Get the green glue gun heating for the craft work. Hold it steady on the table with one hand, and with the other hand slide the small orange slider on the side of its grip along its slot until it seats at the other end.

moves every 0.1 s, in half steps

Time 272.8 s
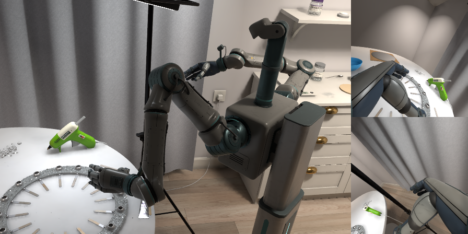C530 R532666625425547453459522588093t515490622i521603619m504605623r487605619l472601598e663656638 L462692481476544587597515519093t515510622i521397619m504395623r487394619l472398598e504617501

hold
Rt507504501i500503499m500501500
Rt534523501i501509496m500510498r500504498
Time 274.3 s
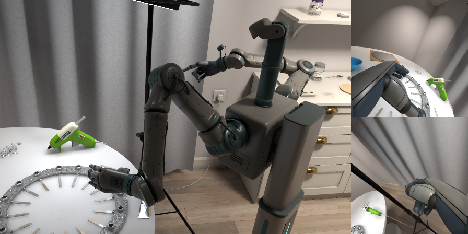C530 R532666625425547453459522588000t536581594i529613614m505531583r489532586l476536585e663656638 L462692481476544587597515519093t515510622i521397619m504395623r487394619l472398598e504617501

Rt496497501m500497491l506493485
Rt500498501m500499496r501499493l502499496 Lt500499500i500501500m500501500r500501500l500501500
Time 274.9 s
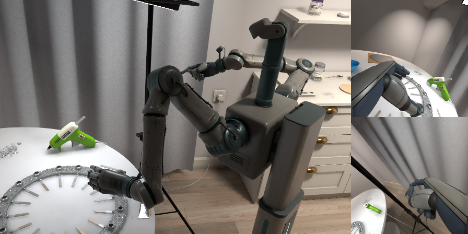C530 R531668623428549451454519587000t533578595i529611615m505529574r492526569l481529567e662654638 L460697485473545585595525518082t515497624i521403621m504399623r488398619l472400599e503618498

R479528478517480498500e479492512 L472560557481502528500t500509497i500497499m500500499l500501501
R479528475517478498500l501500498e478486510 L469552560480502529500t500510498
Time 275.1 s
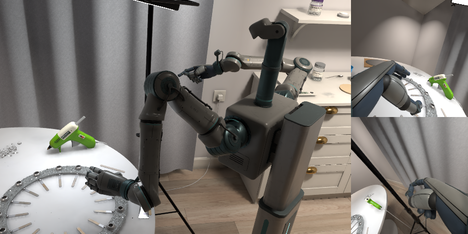C530 R529671620433554449447514584000t533578595i529611615m505529574r492526568l481529566e660653639 L456704491468547582592536515074t515492624i521405621m504401623r487398619l472401600e501621496

R478526473516478500500e477480508 L467540564480500529500
R479526470516478500500 L466530567479500528500m500499500
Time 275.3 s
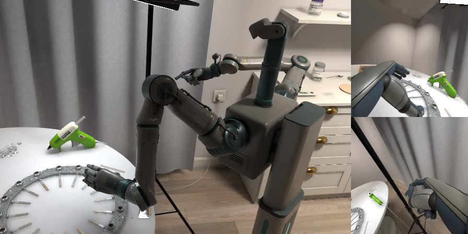C530 R526674617437557447440509580000t533578595i529611615m505529574r492526568l481529565e657651640 L452709498463550578587547512089t515504622i521400620m504399623r487398619l472401600e499623495

R479526470517478502500l501500499 L463518570476500527500
R479526470517478502500 L460508572473500526500l500499500
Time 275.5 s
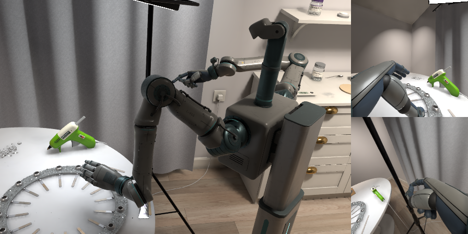C530 R524677614441560446434503575000t533578595i529611615m505529574r492526568l481529565e654648641 L448711505458552574582557507091t515505622i521400620m504399623r487398619l472402600e498624497

R478526469519478501500 L459496575473500526500
R476526470519480501500 L460488577474500523500
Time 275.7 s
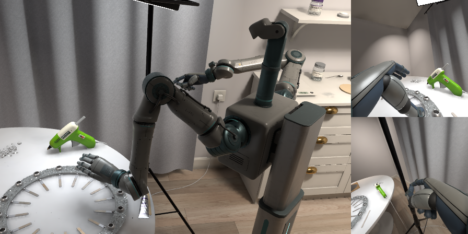C530 R522680610446564445428498569000t533578595i529611615m505529574r492526568l481528564e650645642 L443711513452555568576565501091t515505622i521400620m504399623r487398619l472401600e498623501

R476524468518480504500 L458480578472500520500
R475524466518480504500e455472504 L457472580469500519500
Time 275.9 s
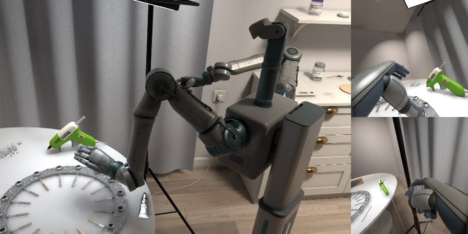C530 R519683607449567446423492563000t533578595i529611615m505529574r492526568l481528564e645642642 L438709522448558562571570493091t515505622i521400620m504399623r487398619l472401600e500622507

R475526466518480504500 L459464579468500517500
R473526463518480504500 L459458579467500516500
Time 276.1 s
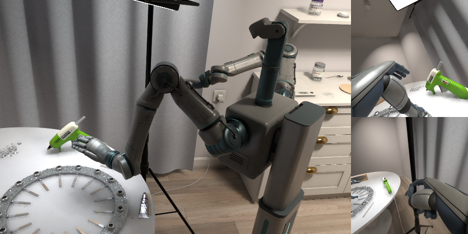C530 R516686603453571447418487556000t533578595i529611615m505529574r492526568l481528564e640639643 L433705530444562555566574485091t515505622i521400620m504399623r487398619l472401600e504619514

R470526462517482507500 L461456578466500514500
R468526463518482508500 L463454577467500511500
